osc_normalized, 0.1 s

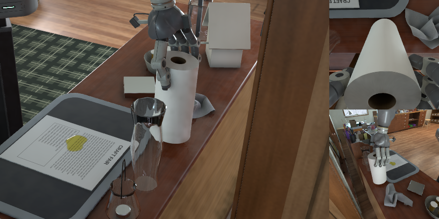R 584 459 223, 20 17 -97, -66 75 0, 89, tips 0 -59 176, 30 47 178, 0 53 178, -30 47 178. Camera 1683 -25 916, -76 32 -56, 35 93 5

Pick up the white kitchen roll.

[-0.028, -0.139, 0.004, 0.000, 0.000, 0.000, 0.06, 0.000, 0.000, 0.000, 0.000, 0.000, 0.000, 0.000, 0.000, 0.000, 0.000, 0.000, 0.000]
